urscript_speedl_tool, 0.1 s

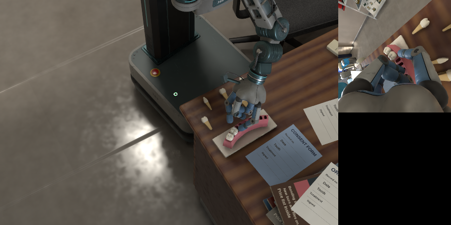R 164 1654 857, -35 76 -55, 66 61 43, 0, tips 0 22 128, 24 0 158, 0 -18 96, -24 0 157. Base. Camera 1737, -3 88 48, 100 3 0

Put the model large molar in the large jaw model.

speedl(in_tool([0.030, 0.025, -0.030, -0.09, -0.23, 0.70]), a=5)
rq_move(255)
set_thumb([0.000, 0.000, 0.000])
set_index([0.000, 0.000, 0.000])
set_middle([0.000, 0.000, 0.000])
set_ring([0.000, 0.000, 0.000])
set_base([0.000, 0.000, 0.00])
